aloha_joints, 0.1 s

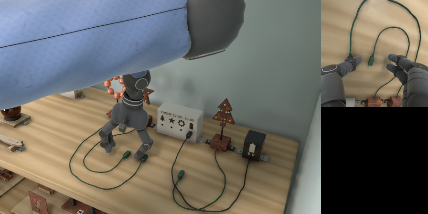R joints 100 17 -117 98 -57 13 42, 723 51 30, -10 16 -98, -63 76 19, 69, tips 0 -46 176, 15 46 177, -15 46 177. Torso joints 694. Base. Camera 349 -681 646, 50 71 -49, 82 -57 1
[1.750, 0.304, -2.042, 1.718, -0.991, 0.235, 0.732, 0.45, 0.000, -0.046, 0.176, 0.015, 0.046, 0.177, -0.015, 0.046, 0.177, 0.694, 0.000, 0.000, 0.000]

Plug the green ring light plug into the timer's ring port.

[1.750, 0.314, -2.045, 1.710, -0.991, 0.240, 0.716, 0.46, 0.000, -0.047, 0.175, 0.015, 0.046, 0.177, -0.015, 0.045, 0.177, 0.694, 0.000, 0.000, 0.000]
